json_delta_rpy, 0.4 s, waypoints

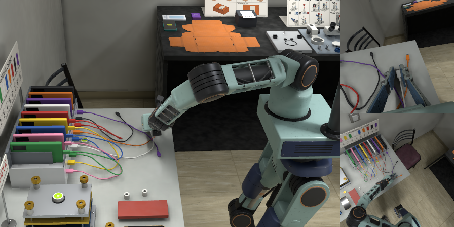R 473 -251 22, 11 -78 -62, -99 -15 0, 19. Base. Camera 532 1285 1041, -8 -84 -53, -100 7 4

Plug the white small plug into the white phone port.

{"arm": {"position": {"x": -1.0, "y": 13.8, "z": -2.0}, "rotation": {"roll": 0.1, "pitch": 0.1, "yaw": 0.0}}}
